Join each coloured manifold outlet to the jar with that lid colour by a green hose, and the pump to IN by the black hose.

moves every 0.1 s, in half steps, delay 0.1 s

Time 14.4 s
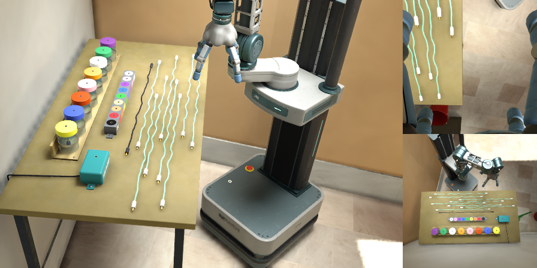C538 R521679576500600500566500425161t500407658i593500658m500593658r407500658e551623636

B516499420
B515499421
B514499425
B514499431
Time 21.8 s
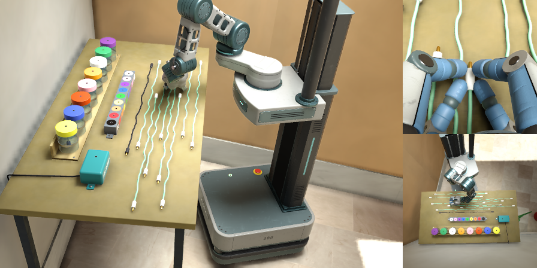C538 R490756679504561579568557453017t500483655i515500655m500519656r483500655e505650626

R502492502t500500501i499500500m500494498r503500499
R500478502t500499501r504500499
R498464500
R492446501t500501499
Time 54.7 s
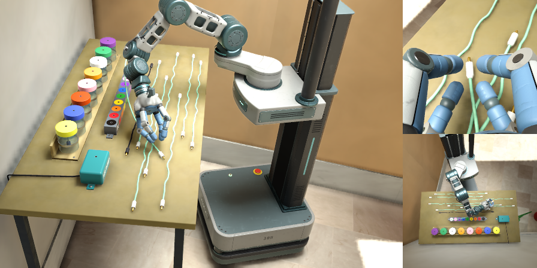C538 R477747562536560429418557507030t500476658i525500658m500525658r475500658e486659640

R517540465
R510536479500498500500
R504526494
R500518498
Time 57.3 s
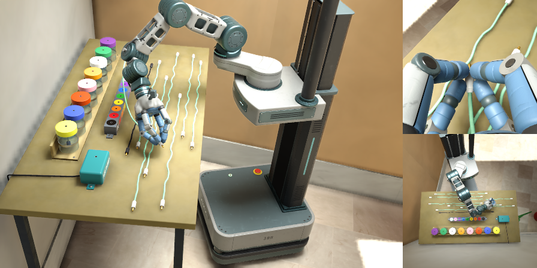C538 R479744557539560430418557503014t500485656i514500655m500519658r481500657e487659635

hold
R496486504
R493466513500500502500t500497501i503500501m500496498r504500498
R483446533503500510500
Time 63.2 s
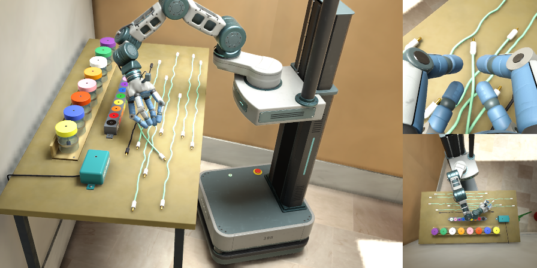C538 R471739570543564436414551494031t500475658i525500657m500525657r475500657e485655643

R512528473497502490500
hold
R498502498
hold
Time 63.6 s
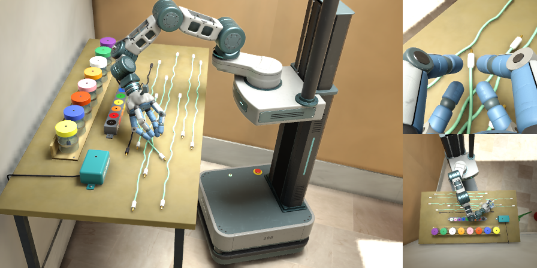C538 R473744565547560435418557494031t500475658i525500657m500525657r475500657e480664637

hold
hold
R513510481
R527522462500502500500
R538536447500504500500
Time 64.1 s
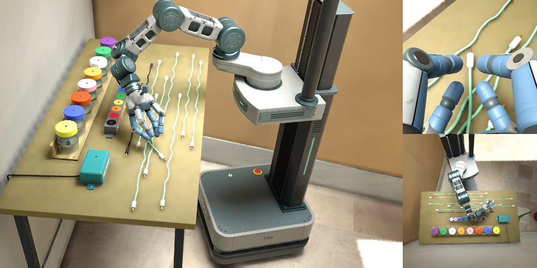C538 R473744564546560435418557494031t500475658i525500657m500525657r475500657e480664637

R536540449
R525540464
R514536479500502502500
R505528492
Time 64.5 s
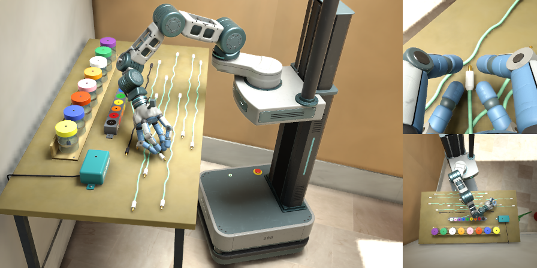C538 R480752554545560434418557495031t500475658i525500657m500525657r475500657e482666629

R502518500
R500510502
Rr498500501
Rr497500502
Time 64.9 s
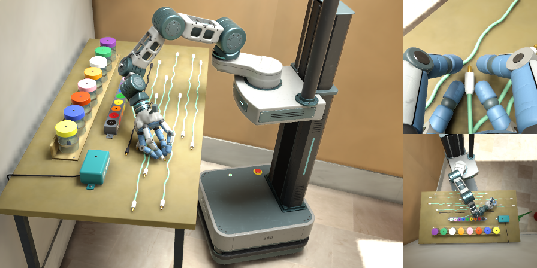C538 R481755553544560433417556496028t500475658i525500657m500522656r478500656e481668628

Rm500504502r496500502
Rr495500502
R500508500t500511500i489500500m500492501r507500501
R500512500t500503499i496500499m500498500r502500500
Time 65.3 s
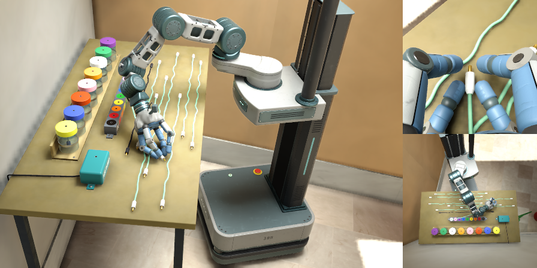C538 R481755553544560434417555496028t500476658i524500657m500522657r478500656e482668628

R500512500t500506497i491500496m500492497r508500497
Rt500506497i490500496m500490496r510500496
R500506500
R502502500
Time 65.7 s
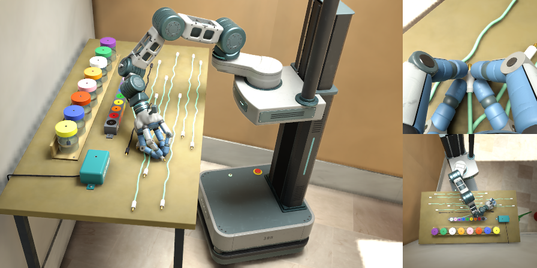C538 R480756553544560433417555496014t500485655i513500654m500518657r482500656e481668628

R502492500i498500499
R502476500
R500454504500500498500r510500496
R495434512
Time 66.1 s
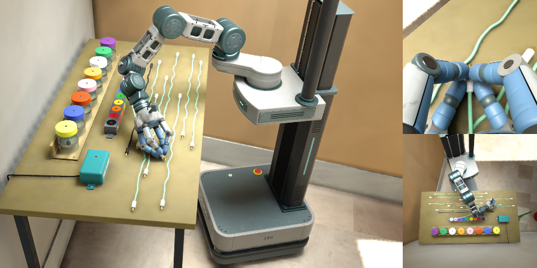C538 R481753553544561434417556496013t500487655i510500654m500518657r482500657e482667628

R491440513
R495468508
hold
hold
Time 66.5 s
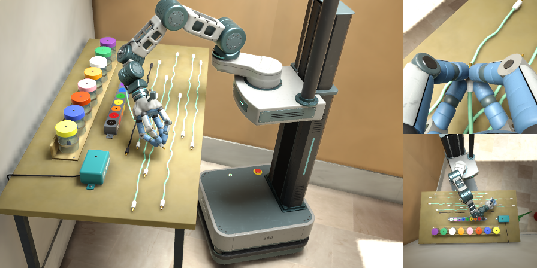C538 R479743555544560434417556496013t500487655i510500654m500518657r482500657e484660631

Rm500490495
hold
hold
hold
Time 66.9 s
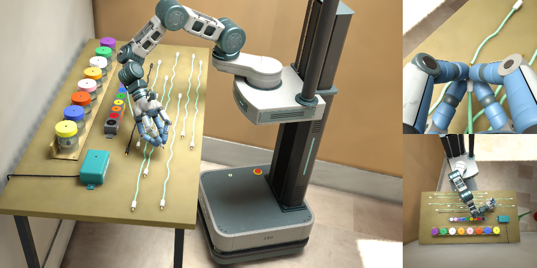C538 R479744555544560434417556496013t500487655i510500654m500518657r482500657e484660631

hold
hold
hold
hold
hold
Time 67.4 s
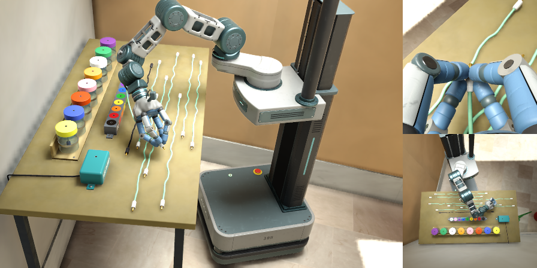C538 R479744555544560434417556496013t500487655i510500654m500518657r482500657e484660631

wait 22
R496480506
R489458519500500504500
R477438544503500514500
R469428569504500526500e545436563
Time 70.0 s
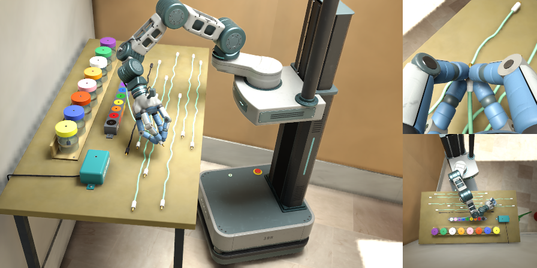C538 R478740556544561434417556496013t500487655i510500654m500518657r482500657e485657633

R461430591507498538500e562430579
R456436604509496543500
R456442610512494549500
R459448614514494553500
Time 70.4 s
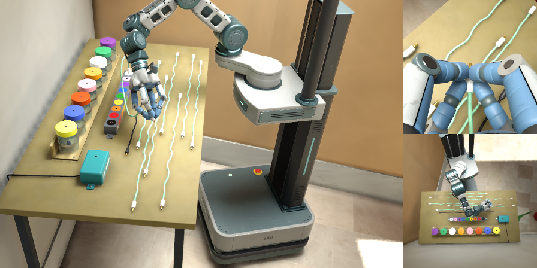C538 R471726574528573437406534497013t500487655i510500654m500518657r482500657e497643647

R461452617518492555500
R461456617522490554500
R459460616524488554500
R459462618528488552500
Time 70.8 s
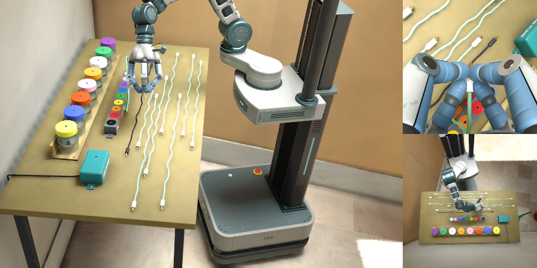C538 R462716598500585448400497494013t500487655i510500654m500518657r482500657e516631661

R459466620530488550500
R455470618534486547500
R451474616536486545500
R445478615537486541500
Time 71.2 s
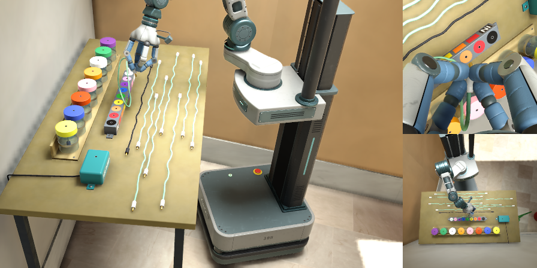C538 R453709623473589464409464480013t500487655i510500654m500518657r482500657e533626670

R439486613537486537500
R433494612539486531500
R424504606538488527500e479512508
R416512599536490523500
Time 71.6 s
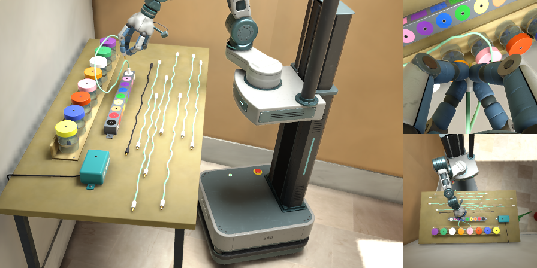C538 R441706648452586483423450460013t500487655i510500654m500518657r482500657e538625673

R409528591534490519500
R404540582533492517500
R409554565529494514500
R420562550523496510500
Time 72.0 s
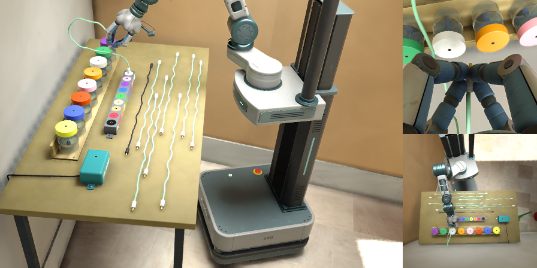C538 R423710668442581500434452442012t500487655i510500654m500518657r482500657e527629674

R444560530513496507500
R469552514
R488530501
hold
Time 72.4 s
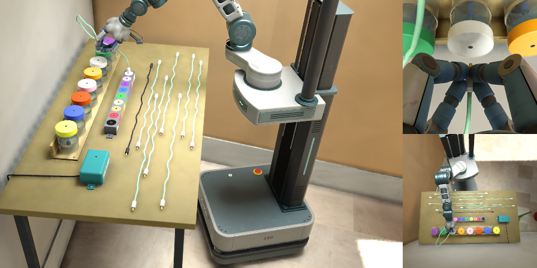C538 R411721677438578507438456435012t500487655i510500654m500518657r482500657e515636674

hold
hold
hold
hold
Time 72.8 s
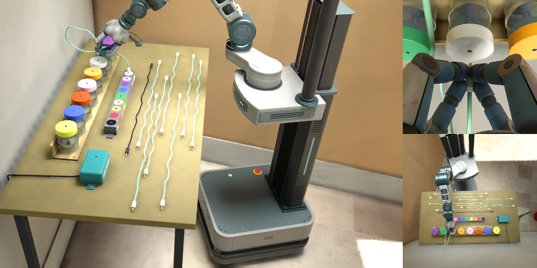C538 R411723676438578507438456435012t500487655i510500654m500518657r482500657e514636673

R500502500502500502500
R500512500504502504500
R500520500505502508500
R500522500
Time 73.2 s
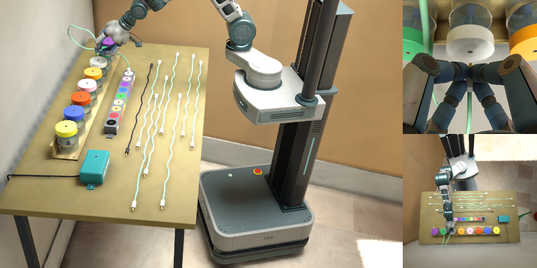C538 R410724676437577508438456435012t500487655i510500654m500518657r482500657e513636673

R502516502502500504500
R500512500
R500510500
R500512500
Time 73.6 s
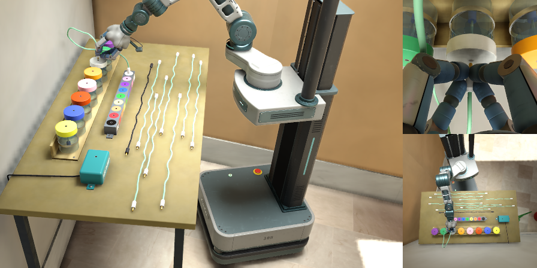C538 R410727676434575510439455434012t500487655i510500654m500518657r482500657e512638672

R500510502
R500506500t500501500
hold
hold
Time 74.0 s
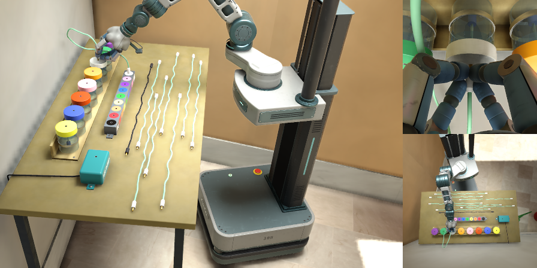C538 R410729676434575510439455434012t500487655i510500654m500518657r482500657e511638672

Ri498500499
R500504500
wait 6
R500508500t500505498i493500497m500485493r516500492
R500512500t500507496i489500494m500481490r520500489
R500516500t500507496m500480490r520500489
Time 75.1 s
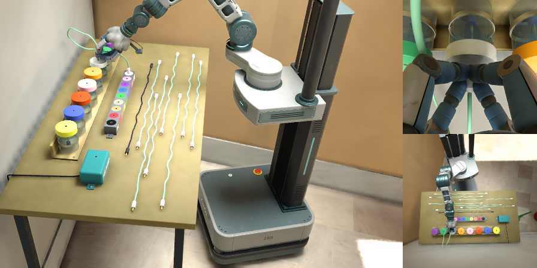C538 R410729676434574510440455434011t500488655i509500653m500518657r483500657e511638672

R502520500i490500494r520500489
R500516500
hold
hold
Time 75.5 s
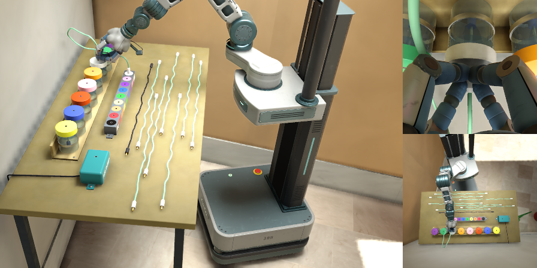C538 R410730676433574510440454434010t500489654i508500653m500517657r483500657e511639672

hold
hold
R500506500i491500495
R496500500500500494500t500502498i496500497m500486492r514500492
R492494501497500486500t500494502i507500502m500497498r503500498
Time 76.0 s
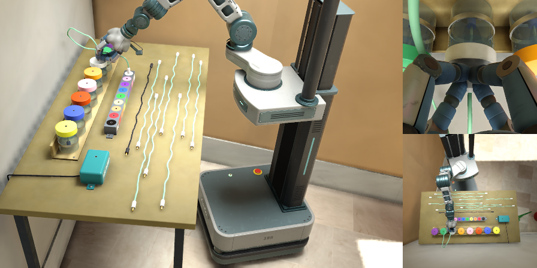C538 R410730676434574510440455434010t500489654i508500653m500517657r483500657e511639672

R488490501494500478500t500488503i515500504m500506500r494500500
R486486501494500474500t500489503i515500504m500507500r493500500
R488484501494500474500m500507501r493500501
R494490500497500482500m500505501
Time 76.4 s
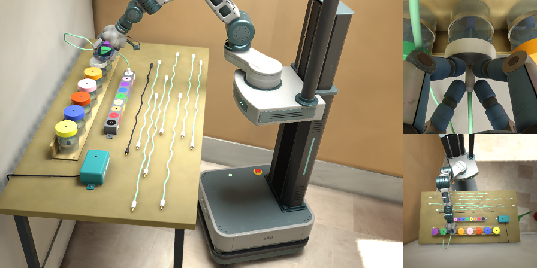C538 R409729676444582507434461436025t500478657i520500656m500522657r478500657e508639672

Rt500499500m500501500r499500500
hold
Rm500499500
hold
